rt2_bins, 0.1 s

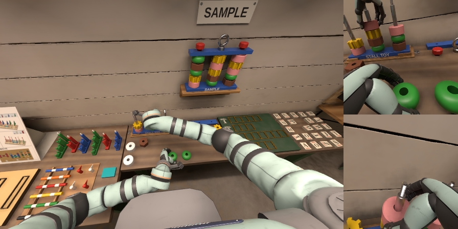R 538 70 128, 32 44 -84, 82 -58 1, 46, tips 12 8 104, 18 66 106, 3 67 105. L 340 -38 18, 24 -52 -82, -91 -42 0, 55, tips 13 -6 105, 17 -75 106, 4 -73 105. Base. Head -6 46. Camera 89 -8 634, 67 -7 -74, -10 -99 0

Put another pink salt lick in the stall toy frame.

0 128 128 128 128 128 128 104 128 128 128 128 128 128 128 128 128 128 128 128 128 128 128 105 128 126 128 128 130 128 128 129 128 128 128 128 128 128
